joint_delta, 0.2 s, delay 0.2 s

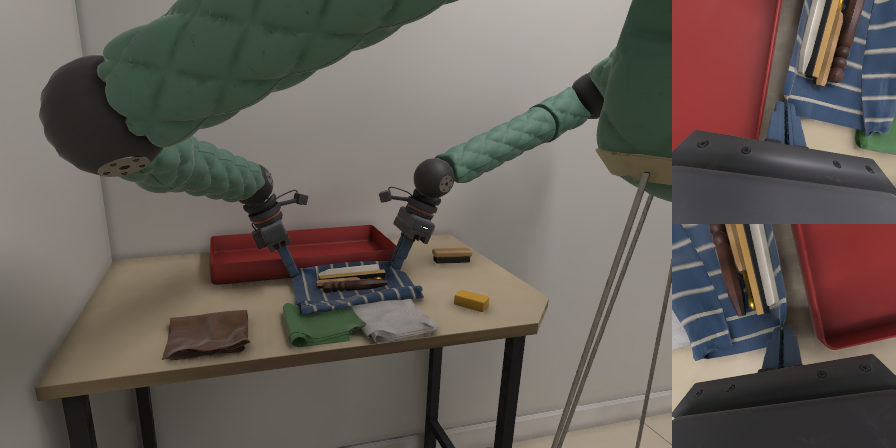R joints 61 42 -100 112 49 -51 20, 624 -61 33, 19 32 -93, 87 -49 1, 3. L joints 60 40 -87 88 89 -66 -75, 746 145 34, -19 -32 -93, -88 47 2, 2. Torso joints 865. Base. Camera -55 697 417, 73 -62 -28, -65 -76 0

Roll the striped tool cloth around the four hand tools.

R512502498487531511459497 L502496502495497500518498 B500500500
